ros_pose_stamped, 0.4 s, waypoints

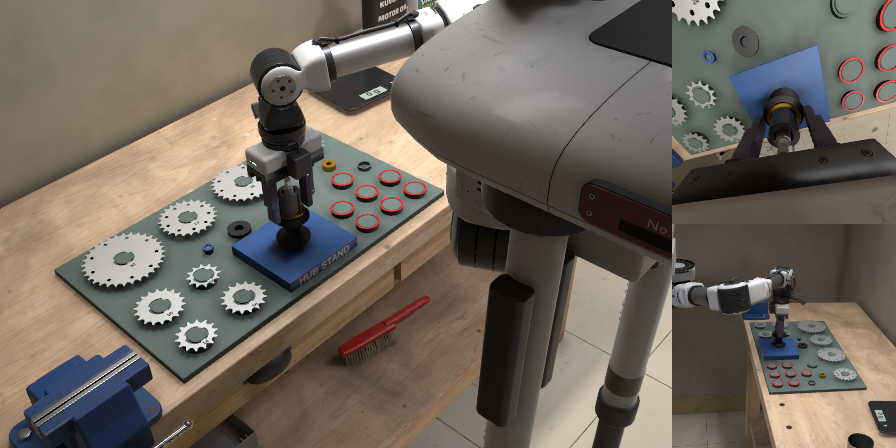R 623 0 104, 0 1 -100, -8 -100 -1, 54. Base. Camera -149 628 840, 57 -54 -62, -71 -70 -6
pose: {position: {x: 0.6234, y: -0.0001, z: 0.1041}, orientation: {x: -0.999, y: 0.041, z: 0.000, w: 0.005}}
gripper: {position: 0.0536}
base: {forward: 0.0000, left: 0.0000, turn_left: 0.000}

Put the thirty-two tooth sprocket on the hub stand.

pose: {position: {x: 0.6290, y: 0.0042, z: 0.1721}, orientation: {x: -0.999, y: 0.044, z: -0.001, w: 0.014}}
